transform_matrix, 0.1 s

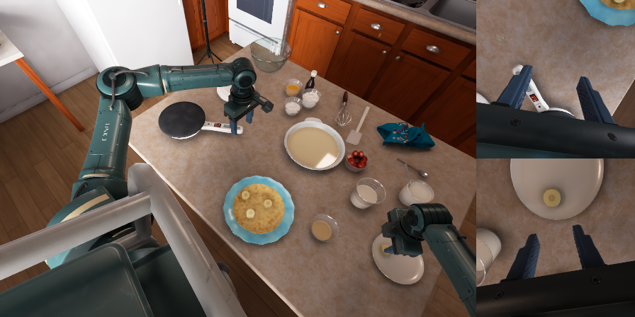R 541 -281 105, 6 -9 -99, -85 -53 -1, 45. L 521 272 206, -1 0 -100, -100 6 1, 60. Base. Camera 135 -59 811, 39 35 -85, 67 -75 0
right matrix: 0.525 -0.848 0.064 0.541 -0.843 -0.529 -0.094 -0.281 0.114 -0.005 -0.994 0.105; gripper: 0.045
left matrix: -0.061 -0.998 -0.005 0.521 -0.998 0.061 0.003 0.272 -0.003 0.006 -1.000 0.206; gripper: 0.060
base: 0.000 0.000 0.000

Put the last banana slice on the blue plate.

right matrix: 0.403 -0.914 0.051 0.558 -0.908 -0.406 -0.102 -0.315 0.114 -0.005 -0.994 0.104
left matrix: -0.059 -0.998 -0.007 0.521 -0.998 0.059 0.005 0.273 -0.004 0.007 -1.000 0.205
